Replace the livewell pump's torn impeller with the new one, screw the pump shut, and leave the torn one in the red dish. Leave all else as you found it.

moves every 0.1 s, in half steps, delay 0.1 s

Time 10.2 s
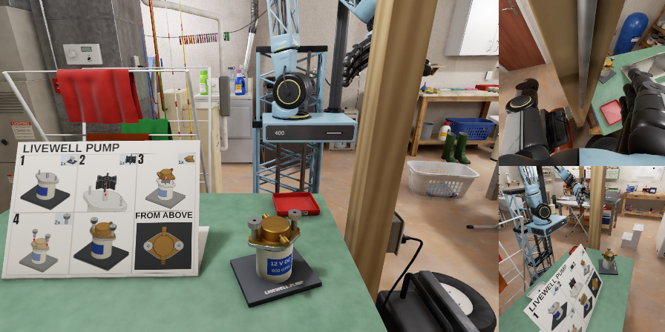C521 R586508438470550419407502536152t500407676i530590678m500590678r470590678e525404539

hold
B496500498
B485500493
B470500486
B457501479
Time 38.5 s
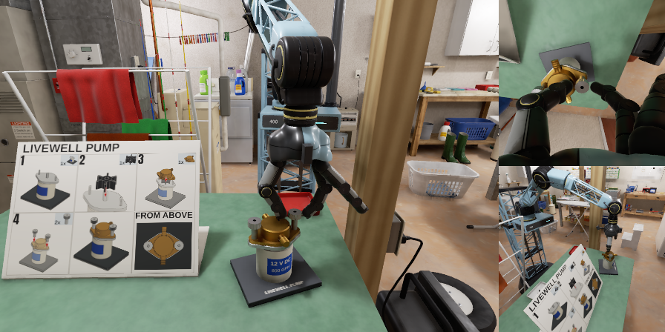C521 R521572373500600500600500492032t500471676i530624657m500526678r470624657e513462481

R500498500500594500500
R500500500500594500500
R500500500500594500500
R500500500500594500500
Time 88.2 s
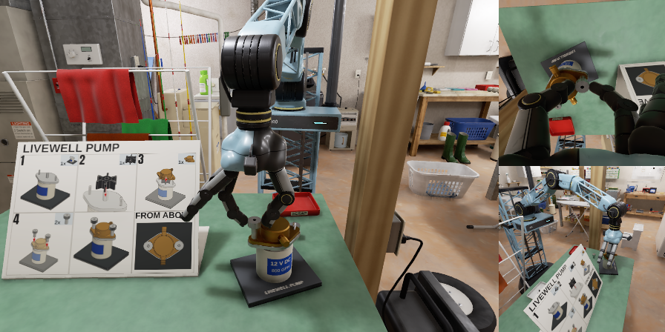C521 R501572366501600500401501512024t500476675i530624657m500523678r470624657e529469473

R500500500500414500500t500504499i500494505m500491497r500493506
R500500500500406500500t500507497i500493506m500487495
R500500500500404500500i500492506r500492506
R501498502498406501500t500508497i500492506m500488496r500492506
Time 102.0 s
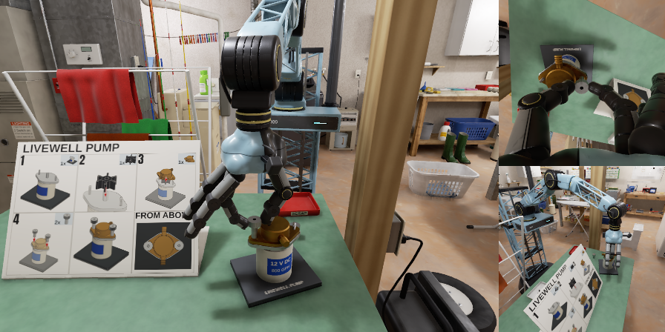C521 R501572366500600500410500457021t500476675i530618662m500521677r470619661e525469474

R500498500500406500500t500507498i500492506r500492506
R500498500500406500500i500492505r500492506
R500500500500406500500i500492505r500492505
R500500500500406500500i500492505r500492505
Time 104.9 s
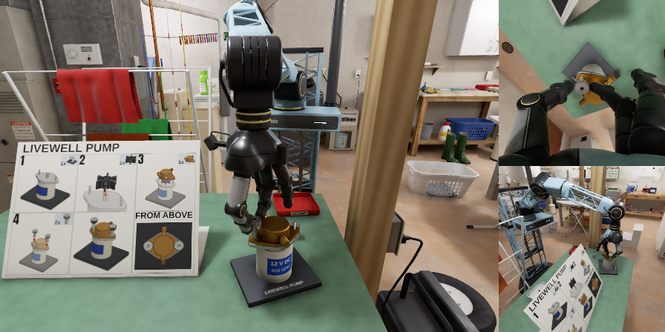C521 R501572366500600500552500585028t500473675i530594676m500525678r470595676e499476479

R502500499500582500500i500516491r500518490
R500498500500590500500t500499500i500517491m500501500r500520488
R500500500500592500500i500516490r500518488
R500500500500592500500i500513490r500513491e517494497
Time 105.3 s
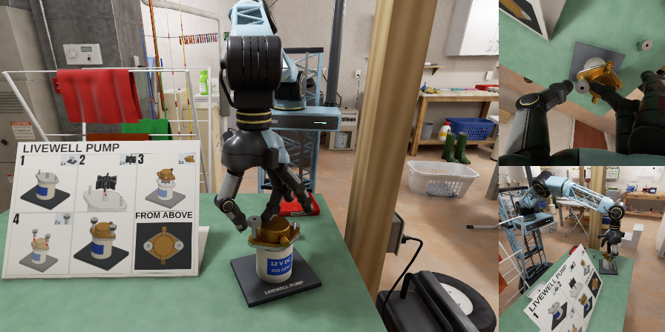C521 R501572366500600500593500536031t500472675i530613666m500526678r470615665e504473478

R500500500500594500500t500499501i500511491r500509493
R500498500500594500500i500508494
R501498502500594500500
R501500502500594500500i500501499r500501499
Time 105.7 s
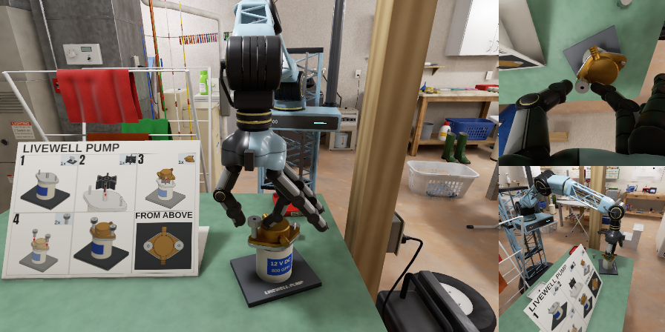C521 R501572366500600500595500470032t500471676i530625657m500526678r470624658e508472477

R500500500500594500500r500501499
R500500500500594500500i500501499
R500498500500594500500i500503497
R501500502499594498500
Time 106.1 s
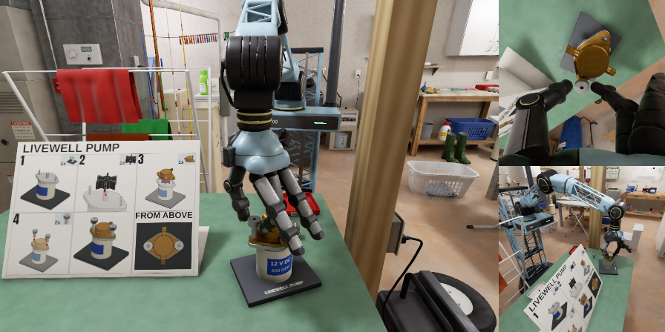C521 R501572366499600500555501417032t500471676i530622660m500526678r470625657e513470476

R500498500499594498500i500504496
R500500500502594499500
R500498500502594499500
R502502499500594500500
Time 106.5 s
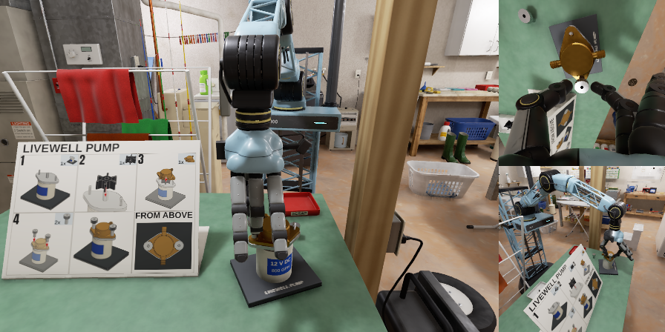C521 R501572366500600501499501400032t500471676i530621660m500526678r470625657e517470476

R500498500500594500500
R501500502500594500500
R500500500500594500500
R500500500500594500500
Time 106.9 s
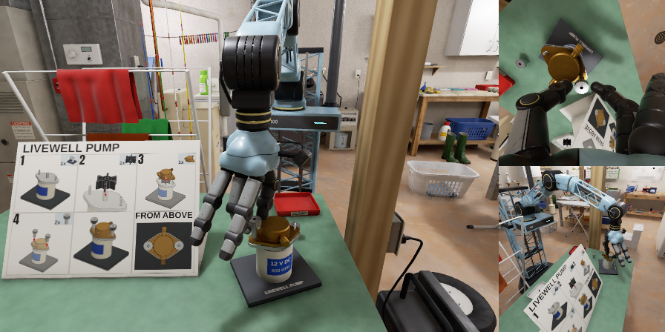C521 R501572366500600500431501428032t500471676i530621660m500526678r470625657e523469474

R500500500500594500500
R501502502500594500500t500504500i500503497m500497500
R501500502500594500500t500506500m500495500
R502498499500584500500t500506500m500495500
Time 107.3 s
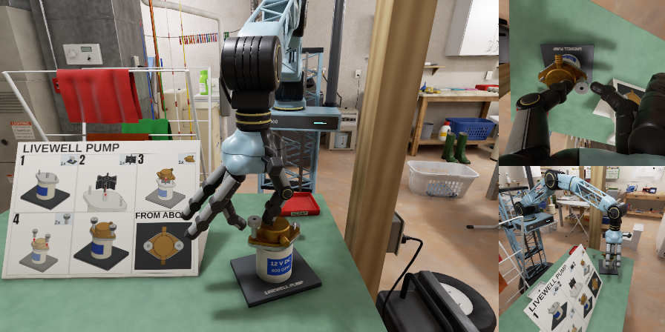C521 R501572366500600500402500479029t500472676i530621660m500525678r470625657e527470474

R500498500500556500500t500502500m500499500
R500500500500516500500t500503498i500503497m500495498r500498502
R500500500500464500500t500506497i500499501m500490496r500493506
R500500500500424500500t500508497i500495504m500487495
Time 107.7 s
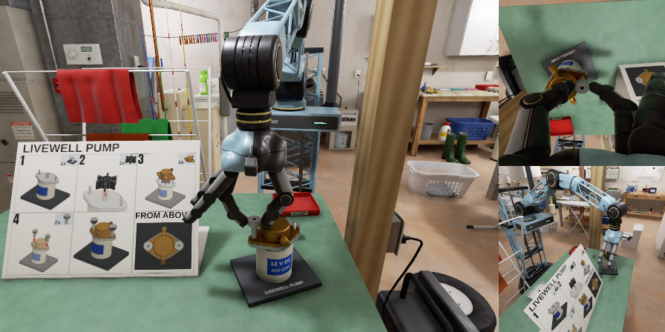C521 R501572366500600500400500509023t500476676i530620661m500522678r470624658e530470473

R500498500500406500500i500493505m500488496r500492506e468496509
R500498500498404501500i500492506r500492506
R498498501500404500500i500492505r500492506
R498498501500404500500i500492505r500492505
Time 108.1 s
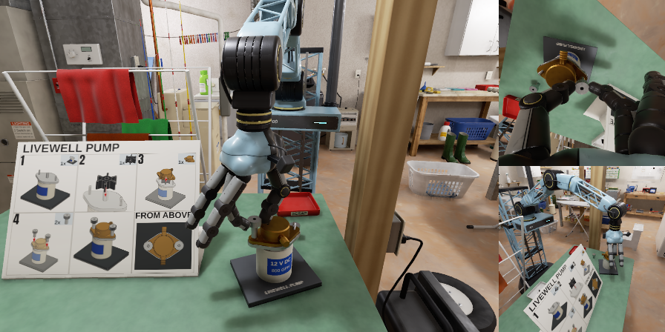C521 R501572366500600500421500439021t500477675i530611668m500521677r470613667e523469474

R500500500500406500500i500494504r500492505
R498498501500406500500i500493504r500492505
R500498500500406500500r500492505
R500498500500406500500
